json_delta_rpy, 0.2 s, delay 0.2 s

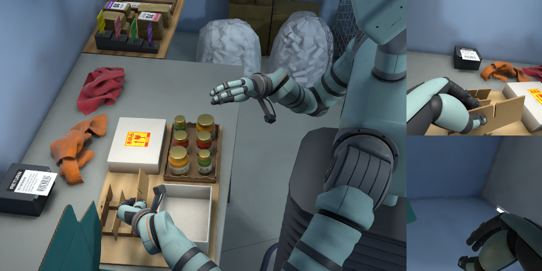R 377 83 346, 77 61 -15, -19 45 88, 19, tips 13 24 104, 18 55 105, 4 55 106. L 511 265 123, 13 -82 -56, -94 -28 19, 0, tips 14 -34 104, 18 -46 105, 4 -44 106. Base. Camera 128 831 1037, 25 -65 -72, -94 -35 -1

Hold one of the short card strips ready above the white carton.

{"left": {"position": {"x": -16.2, "y": -13.9, "z": 23.7}, "rotation": {"roll": -8.7, "pitch": 8.1, "yaw": 0.5}}}
